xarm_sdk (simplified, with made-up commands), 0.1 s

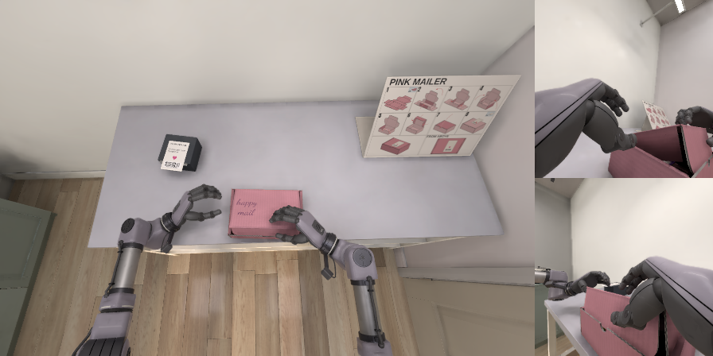R 329 -35 903, 12 85 -50, 76 25 60, 42, tips 15 18 125, 23 75 126, 5 76 125, -13 75 122, -34 75 110. L 408 149 898, 12 -96 -25, -70 10 -71, 42, tips 14 -18 124, 23 -75 125, 5 -76 125, -13 -76 122, -34 -76 110. Base. Camera 216 -2 1605, 36 -1 -93, -3 -100 0
right.set_servo_cartesian([328.9, -35.0, 903.1, 130.0, -38.3, 144.4])
right.set_gripper_position(373)
right.move_thumb(14.5, 18.3, 124.9)
right.move_index(23.0, 75.3, 125.6)
right.move_middle(5.0, 75.5, 125.3)
right.move_ring(-13.3, 75.2, 121.6)
right.move_little(-33.9, 74.9, 109.7)
left.set_servo_cartesian([408.4, 149.2, 897.8, -109.8, -41.2, -159.5])
left.set_gripper_position(375)
left.move_thumb(14.4, -18.2, 124.2)
left.move_index(23.0, -75.4, 125.3)
left.move_middle(5.0, -75.7, 125.5)
left.move_ring(-13.3, -75.7, 121.8)
left.move_little(-34.1, -75.7, 109.5)
base.move(0.0, 0.0, 0.0)

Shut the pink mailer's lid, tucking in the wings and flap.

right.set_servo_cartesian([328.8, -34.9, 902.4, 130.0, -38.4, 144.4])
right.set_gripper_position(370)
right.move_thumb(14.7, 18.4, 124.9)
right.move_index(23.0, 75.2, 125.7)
right.move_middle(5.0, 75.9, 125.2)
right.move_ring(-13.1, 75.4, 121.6)
right.move_little(-33.7, 75.8, 109.0)
left.set_servo_cartesian([408.3, 148.3, 897.7, -110.4, -41.1, -159.1])
left.set_gripper_position(398)
left.move_thumb(15.4, -16.2, 124.3)
left.move_index(23.1, -77.4, 125.3)
left.move_middle(5.0, -77.7, 125.5)
left.move_ring(-13.3, -77.7, 121.8)
left.move_little(-35.1, -78.7, 109.5)
base.move(0.0, -0.1, 0.0)
